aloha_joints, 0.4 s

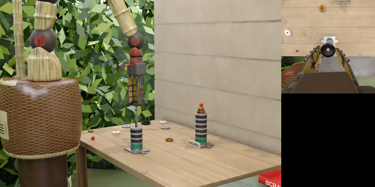R joints 37 7 39 107 2 27 -39, 388 -264 253, 0 1 -100, 2 -100 -1, 56. Torso joints 446. Base. Camera -653 -1913 581, 54 83 -15, 84 -54 -1
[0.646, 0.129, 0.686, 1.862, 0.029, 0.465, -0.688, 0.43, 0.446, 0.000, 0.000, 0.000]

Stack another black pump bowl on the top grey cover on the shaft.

[0.671, 0.129, 0.684, 1.863, 0.007, 0.468, -0.694, 0.40, 0.446, 0.000, 0.000, 0.000]
